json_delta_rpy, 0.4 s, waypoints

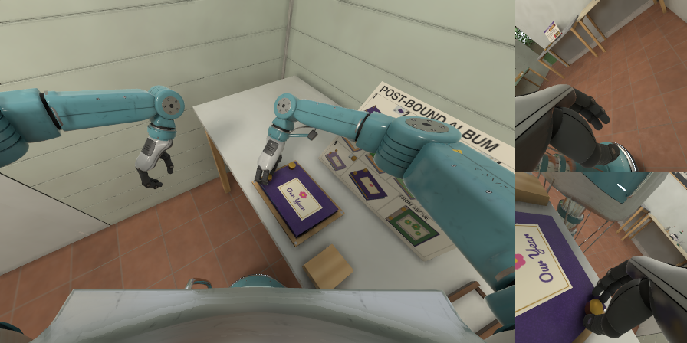R 459 -35 885, 0 0 -100, -79 61 0, 28, tips 15 25 124, 24 68 125, 7 68 125. L 431 287 927, 0 0 -100, 86 -52 0, 33, tips 15 -23 124, 24 -70 125, 7 -71 126. Base. Head 0 54. Camera 138 0 1360, 58 0 -81, 0 -100 0

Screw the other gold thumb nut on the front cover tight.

{"right": {"position": {"x": 2.3, "y": -2.1, "z": 0.0}, "rotation": {"roll": -0.4, "pitch": -0.4, "yaw": -8.4}, "grip": 0.17, "thumb": {"thumb_x": 0.0, "thumb_y": 6.5, "thumb_z": 0.0}, "index": {"index_x": 0.0, "index_y": -6.7, "index_z": 0.0}, "middle": {"middle_x": 0.0, "middle_y": -6.8, "middle_z": 0.1}}, "left": {"position": {"x": 0.0, "y": 0.1, "z": -0.1}, "thumb": {"thumb_x": -0.2, "thumb_y": -0.1, "thumb_z": 0.0}, "index": {"index_x": 0.0, "index_y": 0.1, "index_z": 0.0}, "middle": {"middle_x": 0.0, "middle_y": -0.1, "middle_z": 0.0}}, "base": {"forward": 0.0, "left": 0.1, "turn_left": 0.0}}
